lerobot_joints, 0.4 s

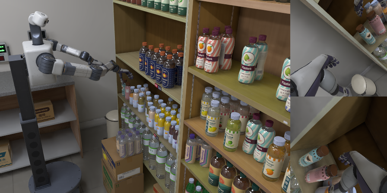R joints 70 -3 -83 49 26 -52 40, 737 71 1037, 28 -21 -94, 89 43 17, 87, tips 15 -4 124, 21 99 125, 4 98 125, -12 94 122, -27 95 107. L joints 67 69 -87 107 29 -50 55, 582 371 1052, 18 21 -96, -98 9 -16, 85, tips 15 3 124, 21 -97 125, 4 -97 126, -13 -98 121, -28 -97 106. Torso joints 871. Base. Camera -76 -1965 1925, 40 81 -43, 90 -44 0
{"right_j1.pos": 69.5, "right_j2.pos": -3.2, "right_j3.pos": -83.0, "right_j4.pos": 49.0, "right_j5.pos": 25.8, "right_j6.pos": -52.1, "right_j7.pos": 40.1, "right_grip.pos": 91, "right_thumb_x.pos": 15.0, "right_thumb_y.pos": -4.3, "right_thumb_z.pos": 123.8, "right_index_x.pos": 21.1, "right_index_y.pos": 98.8, "right_index_z.pos": 125.0, "right_middle_x.pos": 3.9, "right_middle_y.pos": 97.5, "right_middle_z.pos": 125.2, "right_ring_x.pos": -12.4, "right_ring_y.pos": 94.3, "right_ring_z.pos": 122.2, "right_little_x.pos": -27.4, "right_little_y.pos": 95.1, "right_little_z.pos": 107.0, "left_j1.pos": 66.5, "left_j2.pos": 69.2, "left_j3.pos": -87.1, "left_j4.pos": 107.5, "left_j5.pos": 28.6, "left_j6.pos": -49.5, "left_j7.pos": 55.1, "left_grip.pos": 89, "left_thumb_x.pos": 15.0, "left_thumb_y.pos": 3.3, "left_thumb_z.pos": 124.3, "left_index_x.pos": 21.1, "left_index_y.pos": -97.1, "left_index_z.pos": 125.3, "left_middle_x.pos": 3.8, "left_middle_y.pos": -96.8, "left_middle_z.pos": 125.6, "left_ring_x.pos": -12.6, "left_ring_y.pos": -97.7, "left_ring_z.pos": 121.4, "left_little_x.pos": -28.0, "left_little_y.pos": -97.2, "left_little_z.pos": 106.1, "t1.pos": 870.9, "forward.pos": 0.0, "left.pos": 0.0, "turn_left.pos": 0.0}

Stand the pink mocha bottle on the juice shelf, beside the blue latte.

{"right_j1.pos": 68.0, "right_j2.pos": 6.3, "right_j3.pos": -86.8, "right_j4.pos": 77.9, "right_j5.pos": 19.8, "right_j6.pos": -68.3, "right_j7.pos": 52.9, "right_grip.pos": 89, "right_thumb_x.pos": 15.0, "right_thumb_y.pos": -3.5, "right_thumb_z.pos": 124.0, "right_index_x.pos": 21.1, "right_index_y.pos": 96.9, "right_index_z.pos": 125.3, "right_middle_x.pos": 3.9, "right_middle_y.pos": 97.1, "right_middle_z.pos": 125.3, "right_ring_x.pos": -12.3, "right_ring_y.pos": 96.8, "right_ring_z.pos": 122.0, "right_little_x.pos": -27.3, "right_little_y.pos": 97.3, "right_little_z.pos": 106.4, "left_j1.pos": 66.6, "left_j2.pos": 69.2, "left_j3.pos": -87.1, "left_j4.pos": 107.5, "left_j5.pos": 28.7, "left_j6.pos": -49.6, "left_j7.pos": 55.0, "left_grip.pos": 89, "left_thumb_x.pos": 14.5, "left_thumb_y.pos": 3.4, "left_thumb_z.pos": 124.4, "left_index_x.pos": 21.2, "left_index_y.pos": -96.6, "left_index_z.pos": 124.9, "left_middle_x.pos": 3.9, "left_middle_y.pos": -97.5, "left_middle_z.pos": 125.7, "left_ring_x.pos": -12.6, "left_ring_y.pos": -97.9, "left_ring_z.pos": 121.4, "left_little_x.pos": -28.1, "left_little_y.pos": -97.6, "left_little_z.pos": 106.2, "t1.pos": 870.1, "forward.pos": 0.0, "left.pos": -0.1, "turn_left.pos": 0.0}
